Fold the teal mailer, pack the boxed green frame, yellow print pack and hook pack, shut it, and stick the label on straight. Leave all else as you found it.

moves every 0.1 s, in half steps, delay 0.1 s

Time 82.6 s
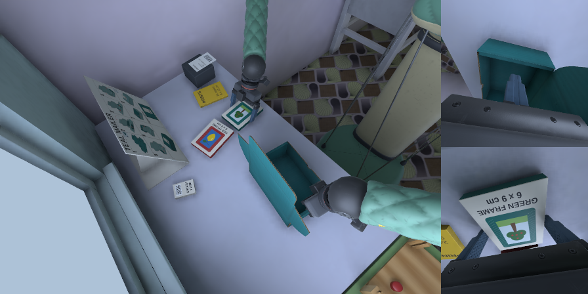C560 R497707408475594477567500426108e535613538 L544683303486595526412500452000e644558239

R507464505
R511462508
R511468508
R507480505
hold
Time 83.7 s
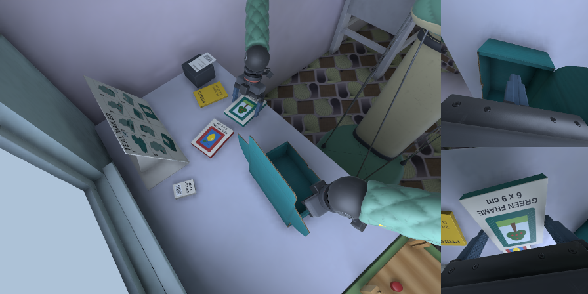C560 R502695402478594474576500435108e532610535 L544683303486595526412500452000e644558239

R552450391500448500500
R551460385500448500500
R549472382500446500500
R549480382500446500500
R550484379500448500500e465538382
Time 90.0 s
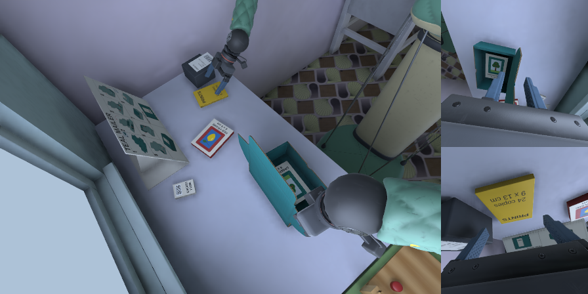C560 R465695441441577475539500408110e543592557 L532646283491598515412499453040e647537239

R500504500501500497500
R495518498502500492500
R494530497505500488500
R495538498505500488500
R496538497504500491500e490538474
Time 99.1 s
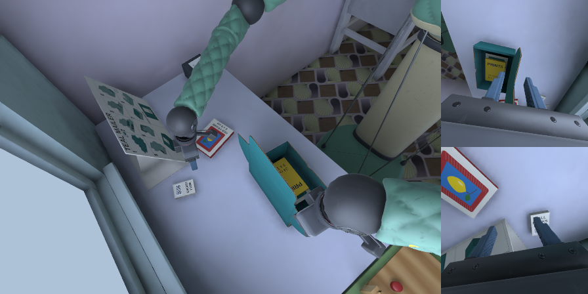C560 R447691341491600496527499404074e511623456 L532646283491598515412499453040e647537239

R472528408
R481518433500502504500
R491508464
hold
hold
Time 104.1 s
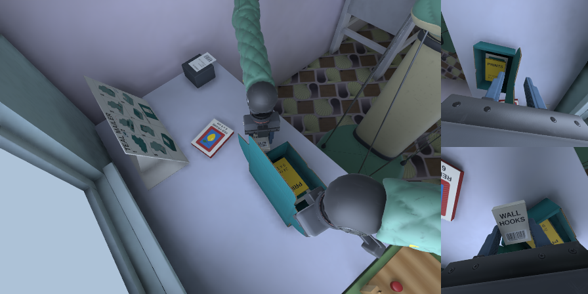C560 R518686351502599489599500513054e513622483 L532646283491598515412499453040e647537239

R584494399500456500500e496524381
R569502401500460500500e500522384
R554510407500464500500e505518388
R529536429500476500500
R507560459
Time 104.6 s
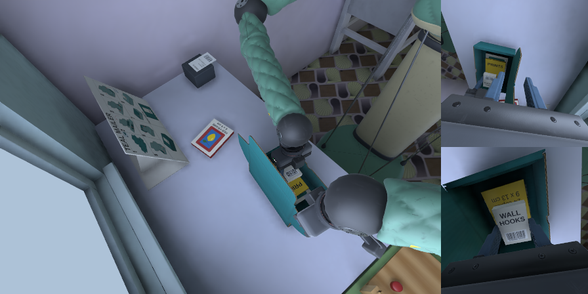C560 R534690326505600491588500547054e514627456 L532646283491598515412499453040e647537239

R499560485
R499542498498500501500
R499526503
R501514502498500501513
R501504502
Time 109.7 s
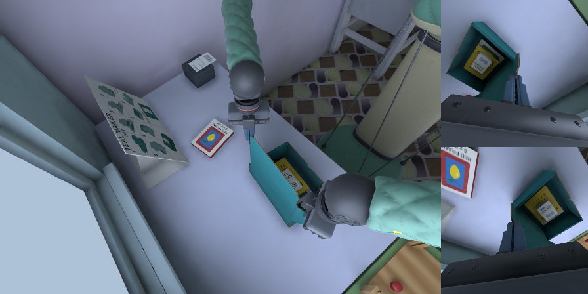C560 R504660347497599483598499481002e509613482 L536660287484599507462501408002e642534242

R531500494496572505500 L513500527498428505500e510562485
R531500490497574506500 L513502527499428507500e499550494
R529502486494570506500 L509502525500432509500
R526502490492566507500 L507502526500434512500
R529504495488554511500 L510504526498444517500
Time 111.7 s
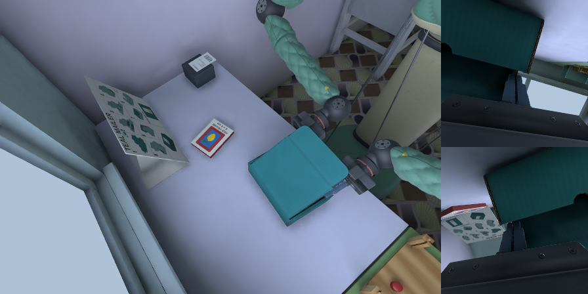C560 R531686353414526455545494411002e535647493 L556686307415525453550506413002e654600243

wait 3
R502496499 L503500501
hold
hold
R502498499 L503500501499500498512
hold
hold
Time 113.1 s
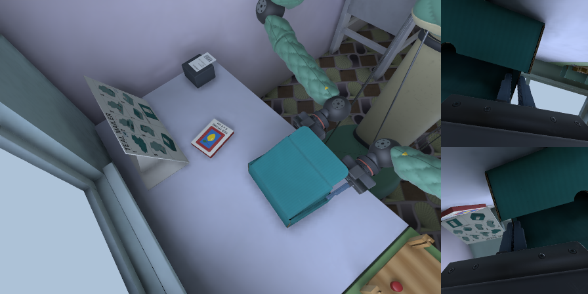C560 R531686353415527455545494411002e535647493 L558685308416527453550506414014e658602242

L547476469498508471500e577466462
L541482438497516458500e579424452
L533490418496522447540e572400453
L511486425497528445540e567410463
L491480441499532444540e548428476
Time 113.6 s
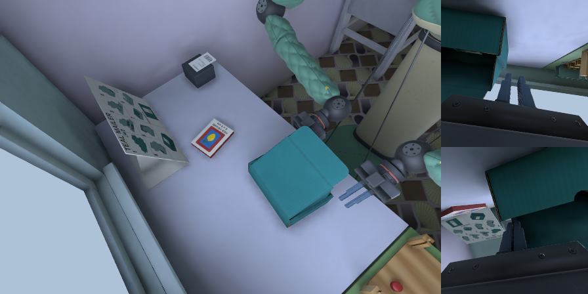C560 R531686353415527455545494411002e535647493 L568681294426556463536488408029e679583231

L473474460503536448540e519434485
L463470475505536451540e487440493
L463470482505534456532e453428501
L464472484505534456500e426406507
L463472482505534456500e418416513
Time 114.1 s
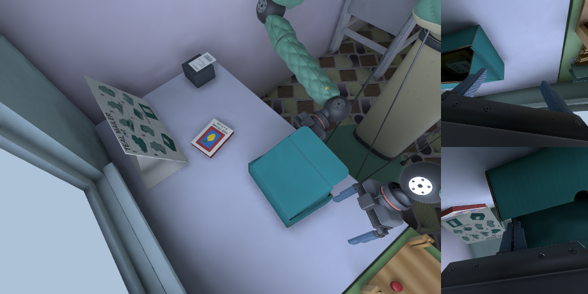C560 R531686352415527455545494411002e535647493 L559674284450586487497483401110e675563229

Re499506494 L460472485506534458500e429456516
L462476489507534459500e434492518
L455478493511538457500e412494526
L445486500514540456500e389502538
L433494512519544455500
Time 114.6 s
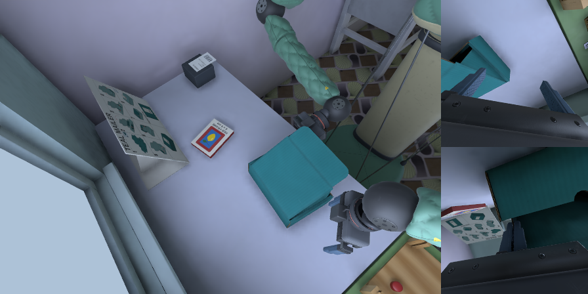C560 R531686352415527455545494411002e535647493 L547669280487599506459500409110e654556235

L426502523525544459500
L420512533531544460500
L418514538532544462500
L430514552530540467500e366574606
L441510567528534473500e375572612
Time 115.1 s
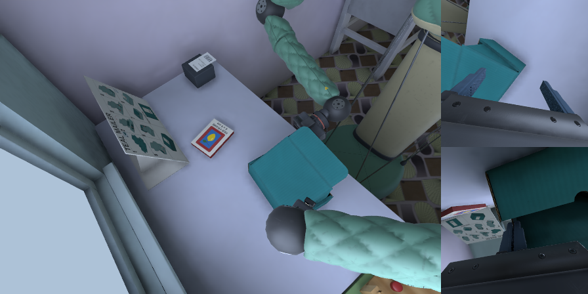C560 R531687352415527455545494411002e535647493 L524671287532590528434543438110e619571255

R503488501501500497500 L459510579523526480500e395562604
R500478500505500488512 L475512596519520485500e415546595
R499470498508500482500 L499522585515514490500e446540571
R497470495510500481500 L521536566511508494500e470542544
R499480494507500487500 L539546542
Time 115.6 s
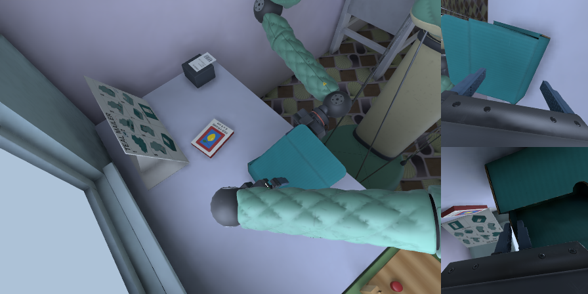C560 R530682353418538457544494411014e532644493 L517676310552577537433564463110e603581272

R503490496 L545542528
R511488503 L540530519500500500500
R525480512 L527514512
R540474519505492497500e493484513 L516504507
R554470523510480490500e481466524 L507500505
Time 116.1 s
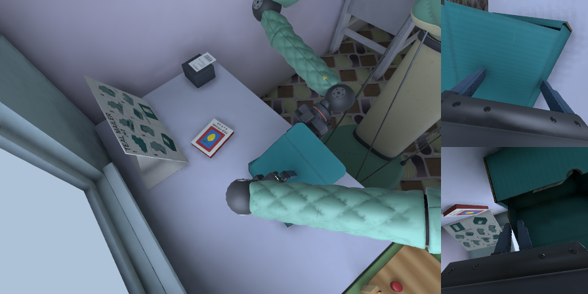C560 R533678354420543457545494411014e531643495 L525685316554576537433565464110e607585269

R558472523518466483500
R561478519524452478486
R558474507527444474500
R555472492527444474500e446416509 L504498498
R552468478528444473500e438414484
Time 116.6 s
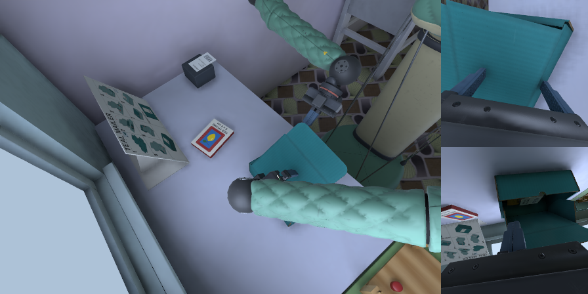C560 R549672358451565442576499435000e521625503 L526685317553576537433565464110e607585269

R546464468528444473500e439416463
R545458462528442473500e439420447
R541456459528442473500
R539458458529442470500
R534460458529442470500
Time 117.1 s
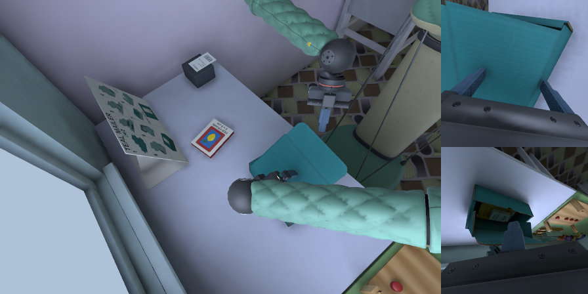C560 R560662350500587450597489481000e506605488 L526685316554576537433565464110e607585269

R527464458528442471500
R521470459528444473500
R515478460528444473500
R507484459528444473500
R503488464523452476500
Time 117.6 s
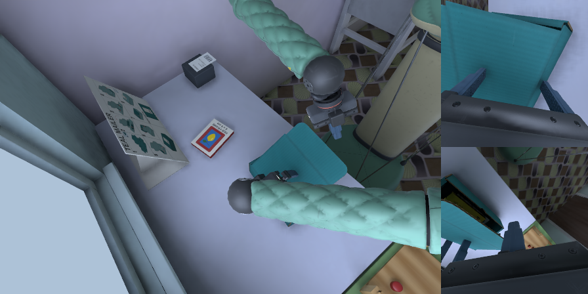C560 R565655339542590487589462526000e500597461 L526685316553576537433565464110e607585269

R503490473517462481500
R504492486510476490500
hold
hold
hold
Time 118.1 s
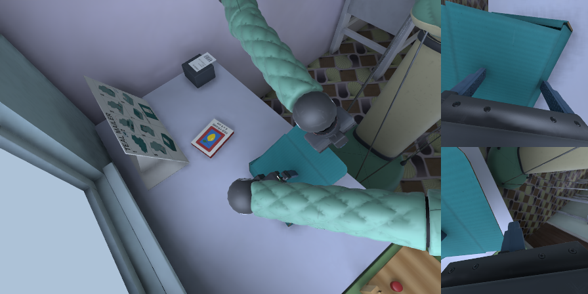C560 R565654334553584509575449541000e500597450 L526685316553576537433565464110e607585269

hold
hold
R503500496
R504502495 L501500497
hold
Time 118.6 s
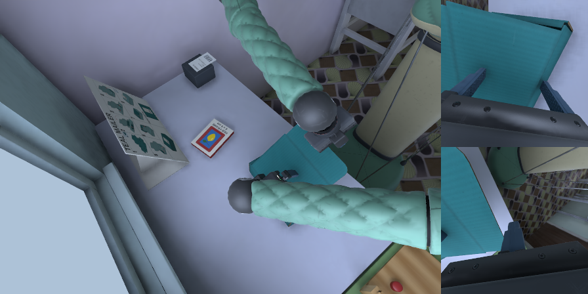C560 R565654333553584508575449541000e501598449 L525685316553576537433565464110e607585269

hold
R494506501 L506494503
R486518499500498500500 L509492504500498500500
R490524499501498502500
R497526499500500504500
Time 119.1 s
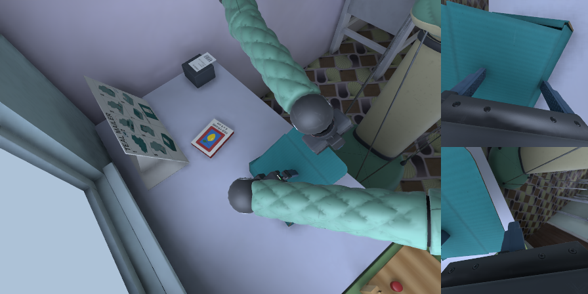C560 R563657333553584509575449542000e501599449 L526685317553576537433565463110e608585268

R505526502497500506500 L502496499501500497500
R511526503494500510500e503506496 L502494499503500496500
R511534503492500514500e503506496 L503496501503500496500
R509540504491500516500
R505548502490500519500 L505498502
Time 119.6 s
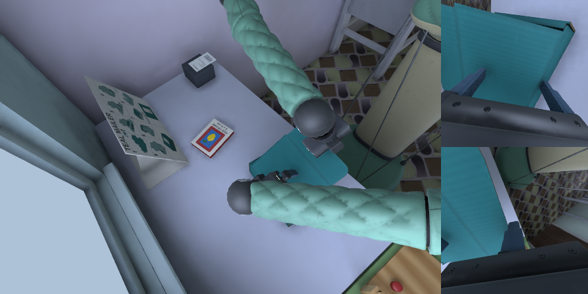C560 R566667335544590504579459545000e502601451 L526684316555574538435567464110e607586270

R499554498489500522500
R490558494488502525500
R484558491487502526500
R474554487487500526500
R471548484487500526500e504508491
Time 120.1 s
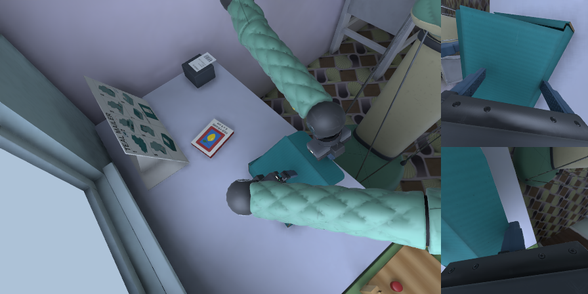C560 R564681334527596495585478547000e503605451 L525684316554575538434566464110e607585269

R470538482487500523500
R469526481489500522500
R470516482487500526500 L508500502499500503500
R475508484485500527500 L509502504496500509500
R485504490485500527500 L511504503493500513500
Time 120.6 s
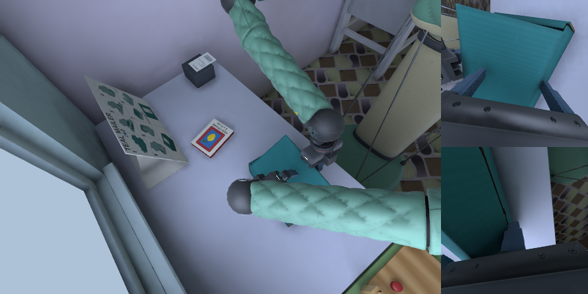C560 R555690329503598482587506548000e504606451 L526685317552577537432563463110e608584268

R495502496487500526500 L511504503492500514500e503494496
R500502500488500520500 L511506503491500516500e503492494
R502498499492500514500 L512510505492500518500e509496491
L512514505491500521500
R502494499499500503500 L511516503489500522500
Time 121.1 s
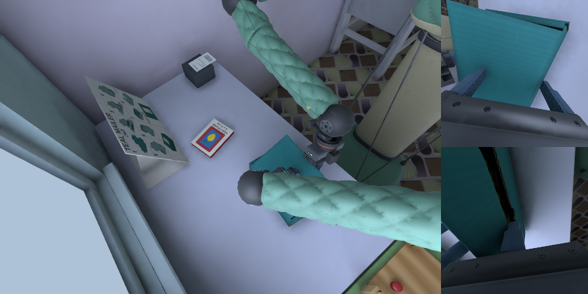C560 R554691328488596473585524547000e504608451 L527686317541586531425551458110e612579263

R505494502 L511516503487500523500
R511494503 L509512504487500523500
R518490508 L508512502488500520500
R528486514 L508512502490500519500e503494496
R533484518 L508512502490500519500
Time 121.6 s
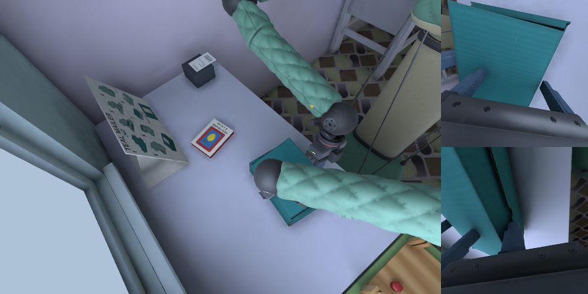C560 R556690330488596473585524547000e504608452 L528689318524595521417532454110e616575258

R536484519e500498496 L505506502490500519500
R525488512 L505506502492500518500
L505506502493500516500
L504508500492500514500
L504506500493500513500
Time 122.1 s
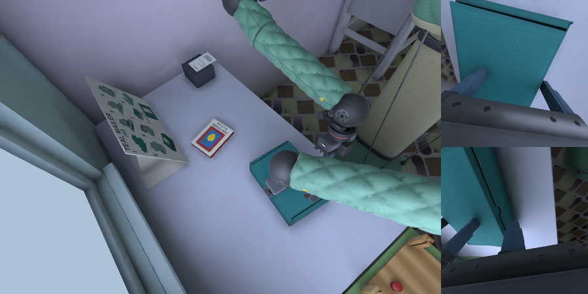C560 R562687333488595473585524547000e504608452 L529691318509599513414515452110e618571256

L503504501494500510500
L503500501497500506500
L503498501
hold
hold
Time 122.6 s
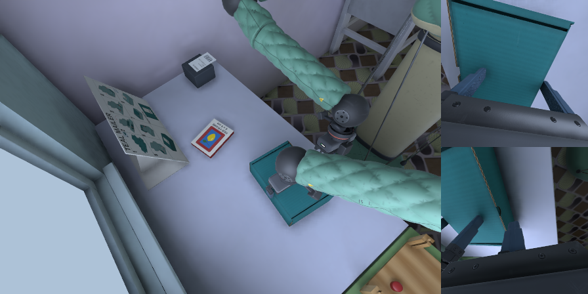C560 R562687333488596473585524547000e504608452 L529693318504599510413508452110e619570256

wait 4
R487494523494502515530 L499486498
R468490550490504531500 L495472496
R451486573484506545500 L492456493496500502500e491482505
R441482587479508557500 L490444490493500504500e489468506
R436480595476508561500 L490438485490500503500e492466502
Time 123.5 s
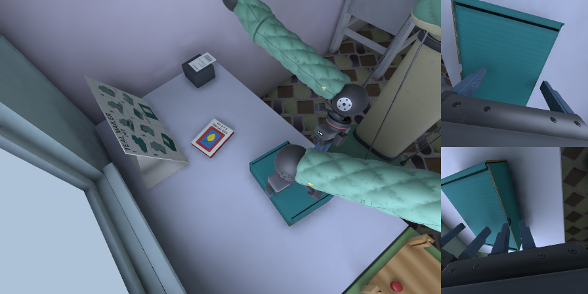C560 R553685345463586465577550541030e504607466 L527686317503600508413506451110e619564255

R437480596477508563500e509508582 L489438481490500503460e493468504
R436480599480508559500e512500585 L490450482492500502460e493476504
R439478597481506552500e515488590 L491458484494500501460
R441488604485504543500e516482596 L498482492496500500460
R441490608488502532500e517466605 L501492497498500501460
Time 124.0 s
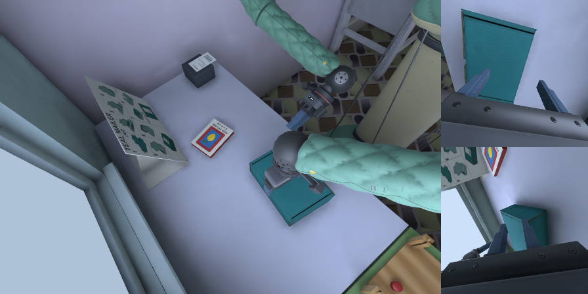C560 R535680372425547454542588522030e508606492 L524673313501600501413501451074e618555255

R443498609492500518500e521454612 L504496500500500500460
R444502613497498511500e528446617 L504496500500500500460
R445502612498498505500e533440614 L503496501500500500470
R444504613497498504500e539436613
R444504611497496504500e545440603 L504498498
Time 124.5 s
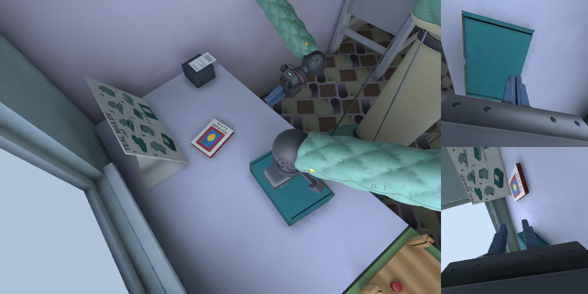C560 R518681402420534451529594517030e516591525 L524672313501600500413501451000e619555255

R444504613499496503500e552442599
R444502611499498503500e554446589
R444502611497498504500e552448578
R445504612497496504500e552450570
R443504616498496505500
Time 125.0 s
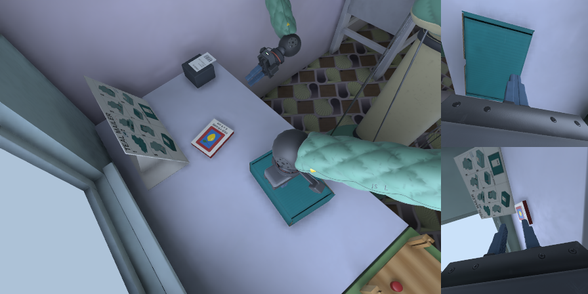C560 R502682434420531448526595516030e532574552 L524673313501600500413501451000e619555255

R443502611
R444504613499496503500
R444502611497496504500
R447504611497498504500
R444502611497498504500
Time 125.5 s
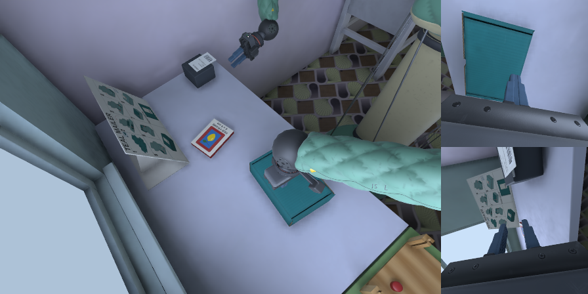C560 R485684465421527445522596515030e546564565 L524673313501600500413501451000e619555255

R445502608499496503500
R456502590499496503500
R468500570
R484498536
hold
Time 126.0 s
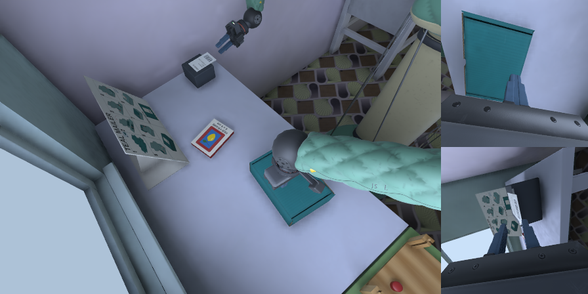C560 R473686490422524442520597514030e551560569 L524673313501600500413501451000e619555255

hold
hold
hold
R503496501
L504496503
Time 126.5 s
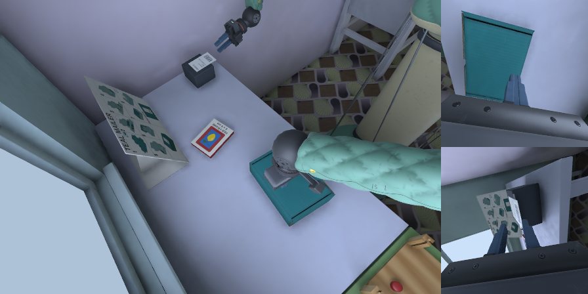C560 R472686490422525442520597514030e551560569 L524673313501600500413501451000e619555255

hold
hold
hold
R497504495501500502496
R490512490
R482518485
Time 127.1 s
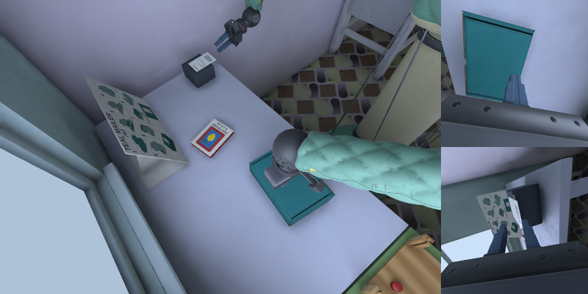C560 R472687489422524442519597515026e549561568 L524673313501600500413501451000e619555255

R479520482
R479514482
R482506485
R482500485
R483496486500500500490
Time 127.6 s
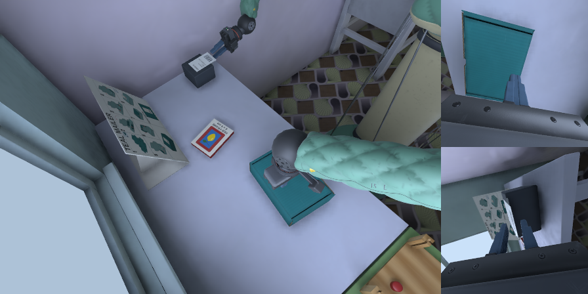C560 R465692484422524442519597515026e544566563 L524673313501600500413501451000e619555255

R491492491
R501492497
hold
hold
R502494499500500500484
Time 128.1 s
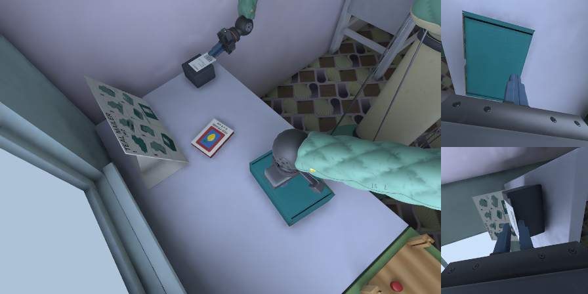C560 R463691483422524442519597515016e543566563 L524673313501600500413501451000e619555255

hold
R503496501
R505496502
R506488503
R513468507
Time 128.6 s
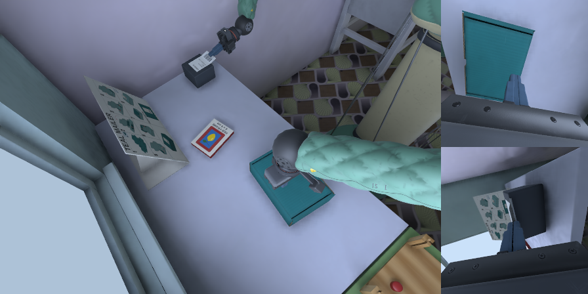C560 R463690483422524442519597514000e544565564 L524673313501600500413501451000e619555255

R519448510
R523438508
R520438503
R516444500
R512458498
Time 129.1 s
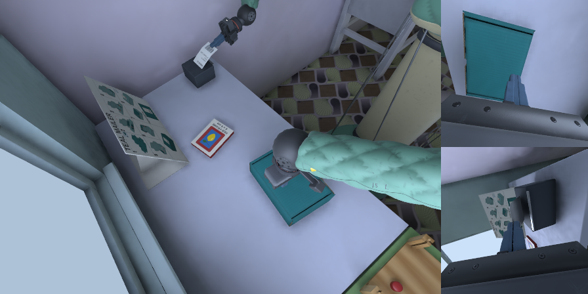C560 R468676485422524443520597515000e554556572 L525672313501600500413501451000e619555255

R507476496
R504490498
hold
hold
hold
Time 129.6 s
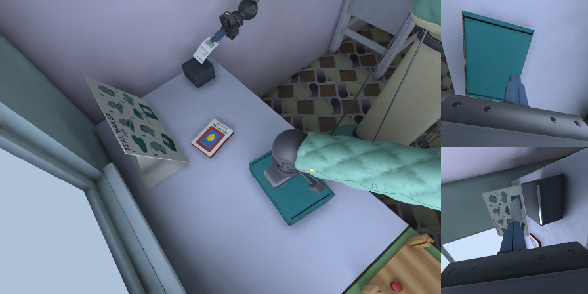C560 R468673484422524442520597515000e556554573 L524673313501600500413501451000e619555255

hold
hold
hold
Re494510497
hold
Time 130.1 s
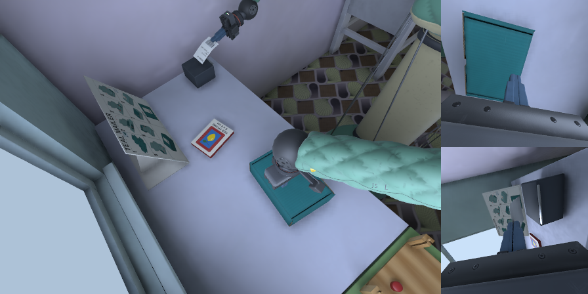C560 R469672484422524442520597515000e556555573 L524673313501600500413501451000e619555255

hold
R503494501
R510494485
R523494458
R536496428500502500500
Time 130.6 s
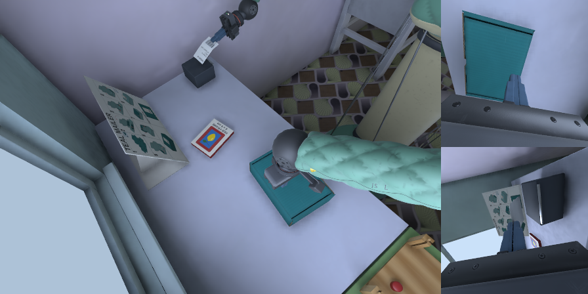C560 R470672482422524442519597515000e556555572 L524673313501600500413501451000e619555254

R547496403500504500500
R556496389
R559494383500502500500
R556494387498504501500
R558494386498504501500e433552441
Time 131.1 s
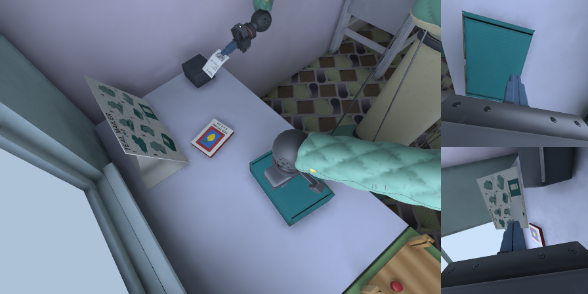C560 R483672454420524445520597514000e545564564 L524673313501600500413501451000e619555255

R557496384e428550432
R556494382500502500500
R559496383502504499500
R556494387500504500500
R556496387500504500500e433564402
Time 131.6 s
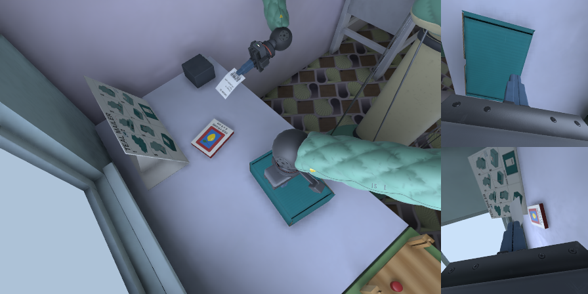C560 R500671419418524448521597513000e527579544 L524673313501600500413501451000e619555255

R556496387e436564392
R558494381499502503500e441570384
R558494386498504501500e450570379
R558494386500504500500e456568374
R555494385e463562370
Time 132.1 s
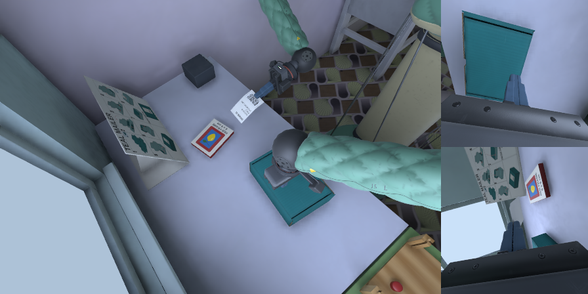C560 R514671390417524450521597512000e513598514 L524673313501600500413501451000e619555255

R557496384500502500500e472564370
R554496386500504500500e480562369
R550500392e490556373
R549500393e497550378
R547502394e502546380
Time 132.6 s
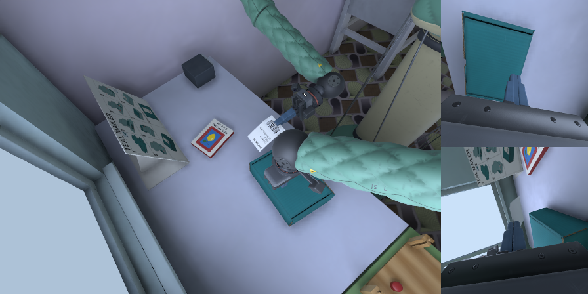C560 R528671359415524452521597512000e508614478 L524673313501600500413501451000e618555255

R543500396e507538384
R537500406e512534397 L503496501
R530500426e514526422
R522500453500500500500e510516447
R511498483
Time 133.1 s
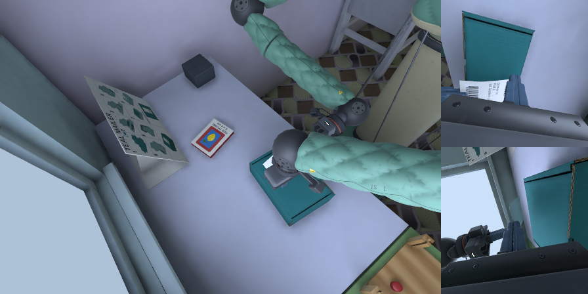C560 R538672334415524453521597512000e511622455 L524673313501600500413501451000e618554255

hold
hold
hold
hold
R502498499
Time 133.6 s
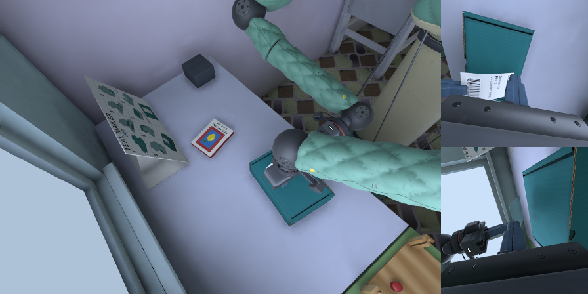C560 R538672333415524452521597512000e511623454 L524673313501600500413501451000e618555255

R500498500
R500498500
hold
hold
R504508500
R504520500 L504500503
